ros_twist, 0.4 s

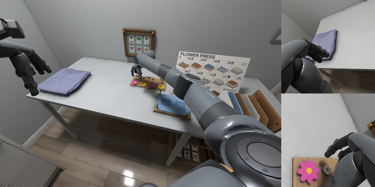R 799 -270 66, -1 -1 -100, 95 32 -1, 42, tips 17 6 124, 27 86 125, 6 44 75, -13 40 67. L 497 162 355, 0 0 -100, -100 0 0, 96, tips 17 13 122, 29 -106 123, 6 -107 125, -18 -107 121. Base. Head -22 43. Camera 127 -31 552, 67 -27 -69, -37 -93 0

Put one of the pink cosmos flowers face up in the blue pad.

right_twist: {linear: {x: -0.012, y: 0.041, z: 0.024}, angular: {x: 0.00, y: 0.00, z: 0.00}}
right_gripper: {position: 0.042}
right_thumb: {thumb_x: 0.000, thumb_y: 0.000, thumb_z: 0.000}
right_index: {index_x: 0.000, index_y: 0.000, index_z: 0.000}
right_middle: {middle_x: 0.000, middle_y: 0.000, middle_z: 0.000}
right_ring: {ring_x: 0.000, ring_y: 0.000, ring_z: 0.000}
left_twist: {linear: {x: 0.000, y: 0.000, z: 0.000}, angular: {x: 0.00, y: 0.00, z: 0.00}}
left_gripper: {position: 0.096}
left_thumb: {thumb_x: 0.000, thumb_y: 0.000, thumb_z: 0.000}
left_index: {index_x: 0.000, index_y: 0.000, index_z: 0.000}
left_middle: {middle_x: 0.000, middle_y: 0.000, middle_z: 0.000}
left_ring: {ring_x: 0.000, ring_y: 0.000, ring_z: 0.000}
cmd_vel: {linear: {x: 0.000, y: 0.000}, angular: {z: 0.000}}
head: {pan: 0.00, tilt: 0.00}
